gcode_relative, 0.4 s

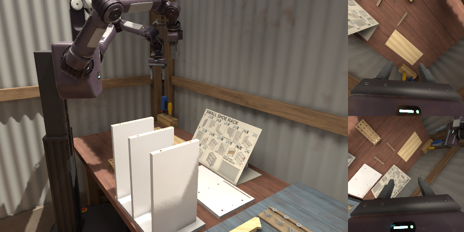R 525 -56 609, 10 39 -91, 20 89 41, 66. L 459 268 430, 0 -1 -100, -90 44 0, 70. Base. Camera 355 -1393 711, 12 94 -31, 99 -12 1

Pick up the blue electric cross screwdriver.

T1 G91 G1 X0.3 Y0.9 Z-0.1 A0.0 B0.0 C0.0 S65.3
T2 G91 G1 X22.6 Y105.5 Z-41.3 A-0.1 B0.0 C17.0 S69.9
